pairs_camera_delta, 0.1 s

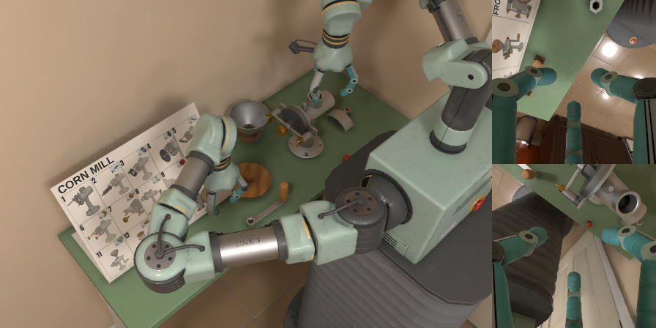R 201 -187 1276, 0 62 79, 66 -59 46, 68, tips 0 -42 146, 37 21 146, -36 21 147. L -61 87 1224, 1 62 79, 99 -14 10, 45, tips 0 30 146, 26 -15 147, -26 -15 147. Base. Camera 1227, 0 -62 -79

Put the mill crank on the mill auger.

R: position x=+2 y=-1 z=+1 rotation rx=+0.0 ry=-0.1 rz=+0.0 grip=-1 thumb thumb_x=+0 thumb_y=+0 thumb_z=+0 index index_x=+0 index_y=+0 index_z=+0 middle middle_x=+0 middle_y=+0 middle_z=-1 | L: position x=+2 y=-1 z=+0 rotation rx=+0.0 ry=+0.0 rz=+0.1 grip=+1 thumb thumb_x=+0 thumb_y=+0 thumb_z=+0 index index_x=+0 index_y=+0 index_z=+0 middle middle_x=+1 middle_y=+0 middle_z=+0 | base forward=-5 left=+19 turn_left=-2.3
